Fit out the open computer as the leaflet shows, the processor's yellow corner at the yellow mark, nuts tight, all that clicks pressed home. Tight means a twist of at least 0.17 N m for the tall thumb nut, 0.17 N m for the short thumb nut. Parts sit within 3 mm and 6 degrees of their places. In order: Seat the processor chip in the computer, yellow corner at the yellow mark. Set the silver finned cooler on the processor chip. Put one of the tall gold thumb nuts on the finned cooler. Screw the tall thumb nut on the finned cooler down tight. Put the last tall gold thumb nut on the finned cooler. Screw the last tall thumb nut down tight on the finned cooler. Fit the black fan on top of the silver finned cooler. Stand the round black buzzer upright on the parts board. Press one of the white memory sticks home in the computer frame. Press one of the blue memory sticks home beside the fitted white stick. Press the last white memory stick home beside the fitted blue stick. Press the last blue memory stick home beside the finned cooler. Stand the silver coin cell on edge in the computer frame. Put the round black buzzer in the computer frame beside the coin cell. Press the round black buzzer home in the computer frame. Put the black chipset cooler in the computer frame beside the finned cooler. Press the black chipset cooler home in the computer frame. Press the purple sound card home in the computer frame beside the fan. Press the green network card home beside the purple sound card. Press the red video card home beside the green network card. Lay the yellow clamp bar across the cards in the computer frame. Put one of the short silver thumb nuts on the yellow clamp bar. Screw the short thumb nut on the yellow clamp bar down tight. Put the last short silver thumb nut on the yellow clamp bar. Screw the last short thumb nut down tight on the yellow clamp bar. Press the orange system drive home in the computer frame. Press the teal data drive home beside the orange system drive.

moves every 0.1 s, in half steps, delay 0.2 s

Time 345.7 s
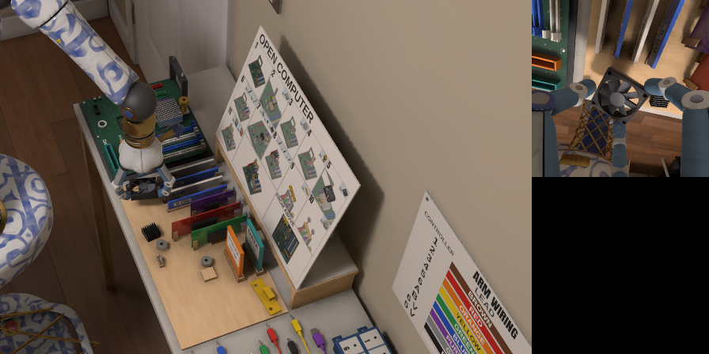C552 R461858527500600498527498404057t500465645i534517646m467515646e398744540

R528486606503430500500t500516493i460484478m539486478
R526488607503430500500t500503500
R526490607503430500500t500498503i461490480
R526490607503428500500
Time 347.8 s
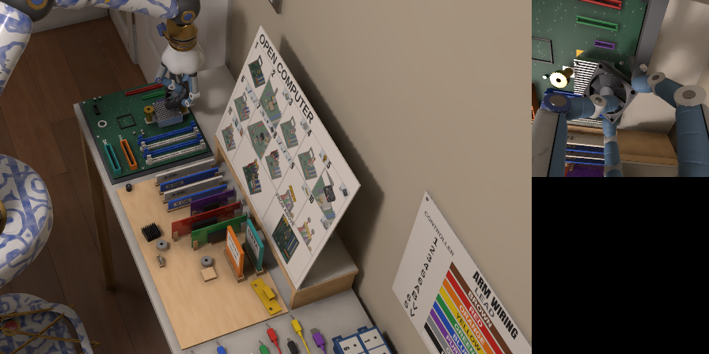C552 R477856587500600501600499509035t500489635i530504641m466502644e410762551

R490556501i466496488
R491558502
Ri467496491
R504504505498500501500
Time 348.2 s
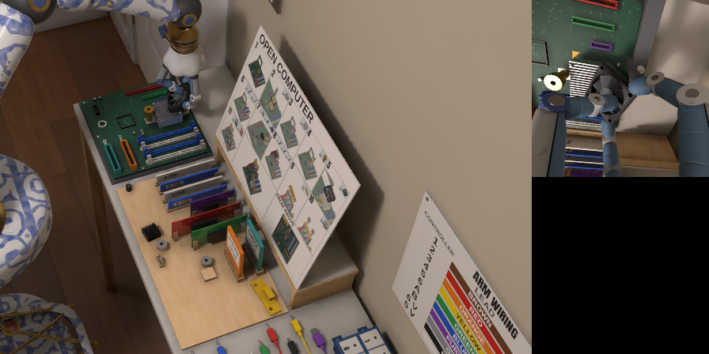C552 R477857587501600503600499509036t500488635i530502637m464501644e411762551

Rt500502502
Rt500503500i466496488
R497510503493500498500i465496486
R497512503
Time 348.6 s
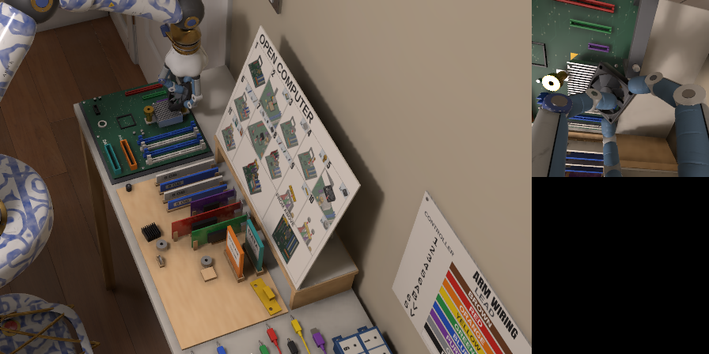C552 R478856588500600506600500509037t500486637i530501640m465501644e412761550

R496524501492506499500m544494477
R489546499487522500500
R487560498484536500500
R489560499487540500500i466497488m544494478
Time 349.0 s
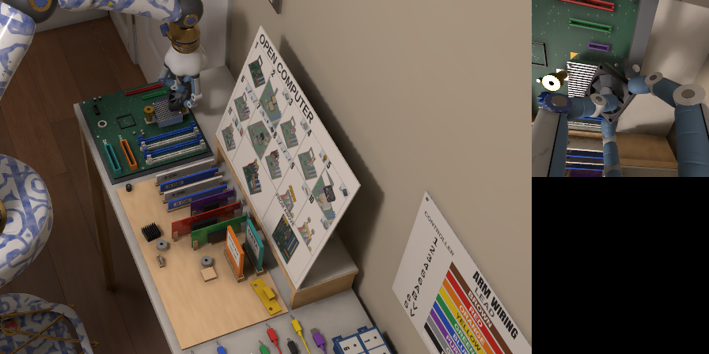C552 R478856588501600504600499505035t500489636i530501639m465501644e411762551

R495544504490532501500t500497504i465493485
R491532502496518501500t500491509i464493484
hold
R494532502
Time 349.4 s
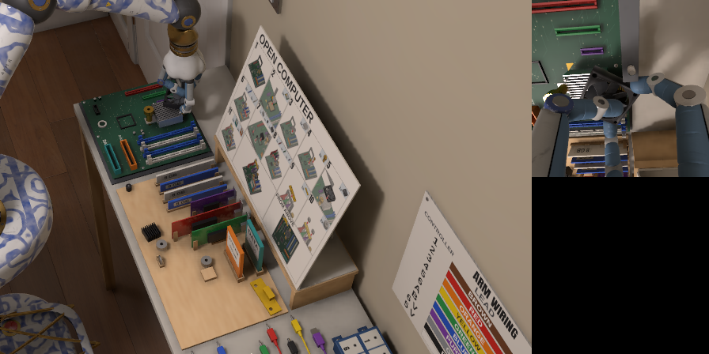C552 R477860587501600498598499481031t500495630i530503641m465504644e410766554

hold
R494532502498508501500
R494532502498524501500
R493532504498536501500
